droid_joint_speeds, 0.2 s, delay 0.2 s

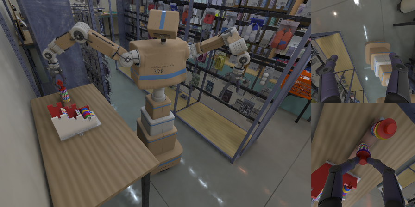R joints 19 132 -128 78 18 51 -56, -147 -719 163, 0 -1 -100, -72 70 0, 16, tips 0 -17 146, 0 16 146. L joints 130 21 -126 76 -81 39 -133, 453 280 234, 0 0 -100, 0 -100 0, 126, tips 0 75 146, 0 -74 147. Torso joints 499. Base. Camera 1016 -545 772, -71 37 -60, 42 90 5

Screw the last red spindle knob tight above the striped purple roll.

[0.22, 0.09, 0.19, 0.01, -0.59, 0.03, 1.19, 1.00, 0.000, 0.052, -0.030, 0.000, -0.076, -0.045, 0.01, 0.01, 0.01, 0.02, 0.00, 0.00, 0.01, 0.00, 0.000, 0.000, 0.000, 0.000, 0.000, 0.000, -0.001, 0.000, 0.000, 0.00]
